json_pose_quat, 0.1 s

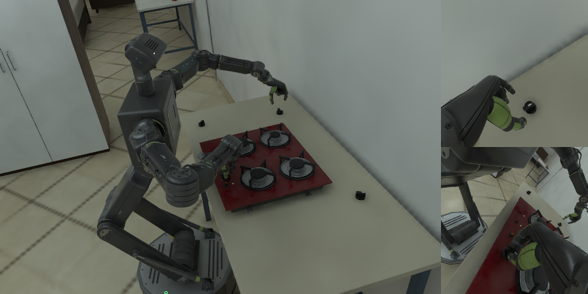R 287 -143 106, 0 0 -100, -25 97 0, 7, tips 15 36 123, 21 58 124, 4 56 126, -13 54 122, -28 56 109. L 577 482 79, 1 0 -100, -93 -36 -1, 40, tips 15 -9 125, 15 -84 125, 6 -43 74, -10 -40 66, -21 -39 60. Base. Camera 374 -1249 983, -7 83 -56, 99 0 -11
{"right": {"position": [0.287, -0.143, 0.106], "rotation": [0.001, -0.126, 0.992, 0.001], "gripper": 0.007, "thumb": [0.015, 0.036, 0.123], "index": [0.021, 0.058, 0.124], "middle": [0.004, 0.056, 0.126], "ring": [-0.013, 0.054, 0.122], "little": [-0.028, 0.056, 0.109]}, "left": {"position": [0.577, 0.482, 0.079], "rotation": [0.001, -0.824, 0.567, -0.003], "gripper": 0.040, "thumb": [0.015, -0.009, 0.125], "index": [0.015, -0.084, 0.125], "middle": [0.006, -0.043, 0.074], "ring": [-0.010, -0.040, 0.066], "little": [-0.021, -0.039, 0.060]}, "base": [0.000, 0.000, 0.000]}

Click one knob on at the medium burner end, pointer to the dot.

{"right": {"gripper": 0.000, "thumb": [0.013, 0.054, 0.116], "index": [0.020, 0.048, 0.120], "middle": [0.005, 0.045, 0.120]}, "left": {"gripper": 0.042, "thumb": [0.015, -0.007, 0.125], "index": [0.015, -0.087, 0.125], "middle": [0.006, -0.043, 0.078], "ring": [-0.010, -0.040, 0.067]}}
